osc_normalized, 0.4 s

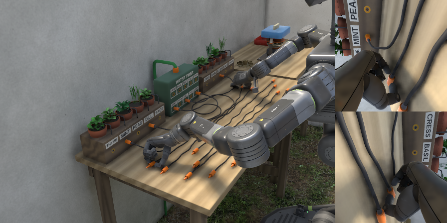R 519 -337 802, 18 -65 -74, 96 28 0, 11, tips 17 29 106, 17 66 108, 7 44 74, -10 40 66, -21 39 60. L 518 485 802, 11 66 -74, -99 17 0, 11, tips 18 -28 107, 18 -66 108, 6 -43 74, -10 -40 66, -21 -39 60. Base. Camera -141 1270 1524, 53 -73 -44, -83 -56 -6

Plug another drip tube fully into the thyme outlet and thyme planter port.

[-0.004, 0.000, -0.003, -0.001, 0.001, 0.029, 0.76, 0.000, 0.000, 0.000, 0.000, 0.000, 0.000, 0.000, 0.000, 0.000, 0.000, 0.000, 0.000, 0.000, 0.000, 0.000, 0.000, -0.001, -0.004, 0.000, 0.000, 0.000, 0.76, 0.000, 0.000, 0.000, 0.000, 0.000, 0.000, 0.000, 0.000, 0.000, 0.000, 0.000, 0.000, 0.000, 0.000, 0.000, 0.000, 0.000, 0.000]
